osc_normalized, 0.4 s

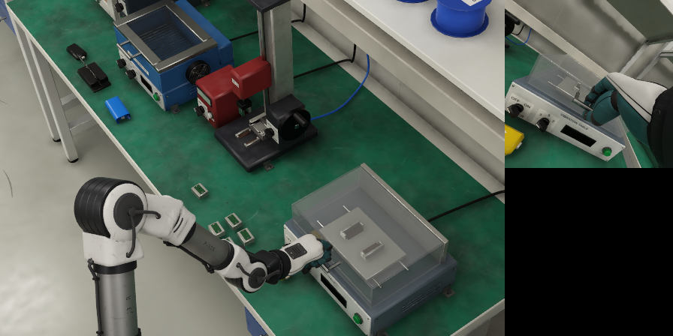R 442 -649 137, 0 -44 -90, 0 -90 44, 4, tips 15 40 123, 23 59 125, 6 59 124, -10 40 64. Camera -471 16 1701, 59 -33 -74, -56 -83 -7

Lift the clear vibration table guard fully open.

[-0.003, -0.012, 0.005, 0.000, 0.000, 0.000, 1.00, 0.003, 0.022, -0.011, 0.000, -0.023, -0.009, 0.000, -0.013, -0.004, 0.000, 0.000, -0.017]
